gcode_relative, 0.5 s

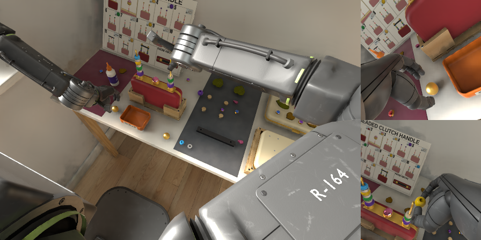R 526 -44 254, 0 42 -91, 100 -1 0, 5, tips 15 26 90, 15 51 91, 5 36 54, -8 34 50, -18 33 44. L 425 166 41, -1 0 -100, -99 -17 1, 45, tips 13 -11 104, 20 -68 105, 6 -68 105, -8 -34 55, -18 -33 50. Base. Camera 149 -220 644, 47 17 -87, 41 -91 4

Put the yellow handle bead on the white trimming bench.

T1 G91 G1 X-45.7 Y-60.4 Z-87.4 A0.0 B0.0 C0.0 S0.0
T1 M100 (middle) 0.0 1.0 -0.6
T1 M100 (ring) 0.1 0.9 -1.6
T1 M100 (little) -0.2 1.0 -0.6
T2 G91 G1 X-0.1 Y-0.4 Z0.1 A0.0 B0.0 C0.0 S45.3
